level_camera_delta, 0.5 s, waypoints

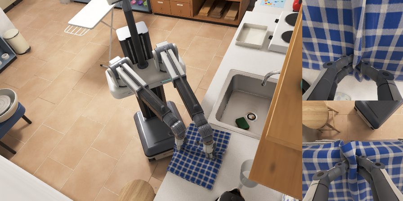R -45 1408 698, 2 100 4, 45 -4 89, 0, tips 0 -14 144, 12 4 146, -12 4 146. L 132 1405 610, 14 97 -20, 45 11 89, 0, tips 0 15 144, 12 0 145, -12 1 146. Camera 2336, -14 78 61, 98 17 0

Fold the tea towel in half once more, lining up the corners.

R499502500500500500499t500527485i500479489m500478487 L502499502500500500528t500507501i500478501m500478501
